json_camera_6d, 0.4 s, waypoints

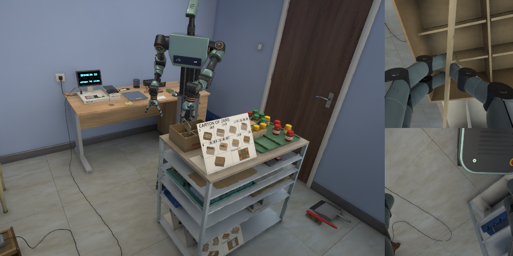R -356 -129 2318, -8 89 44, 99 11 -4, 126, tips 0 -75 146, 12 74 147, -12 74 147. L -40 -44 1697, -16 89 42, 93 0 37, 0, tips 0 7 145, 12 -8 146, -12 -8 146. Base. Camera 1751, 9 -89 -45
{"right": {"position": [-0.356, -0.129, 2.318], "rotation": [0.086, -0.437, 0.895, 0.993, 0.108, -0.043], "gripper": 0.126, "thumb": [0.000, -0.075, 0.146], "index": [0.012, 0.074, 0.147], "middle": [-0.012, 0.074, 0.147]}, "left": {"position": [-0.040, -0.044, 1.697], "rotation": [-0.335, -0.449, 0.828, 0.928, -0.004, 0.373], "gripper": 0.000, "thumb": [0.000, 0.007, 0.145], "index": [0.012, -0.008, 0.146], "middle": [-0.012, -0.008, 0.146]}, "base": [0.000, 0.000, 0.000]}

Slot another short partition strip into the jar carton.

{"right": {"position": [-0.356, -0.129, 2.318], "rotation": [0.086, -0.436, 0.896, 0.993, 0.109, -0.043], "gripper": 0.126, "thumb": [0.000, -0.075, 0.146], "index": [0.012, 0.074, 0.147], "middle": [-0.012, 0.074, 0.147]}, "left": {"position": [-0.042, 0.006, 1.724], "rotation": [-0.560, -0.425, 0.711, 0.809, -0.096, 0.580], "gripper": 0.000, "thumb": [0.000, -0.018, 0.130], "index": [0.012, 0.012, 0.135], "middle": [-0.012, 0.011, 0.136]}, "base": [0.000, 0.000, 0.000]}
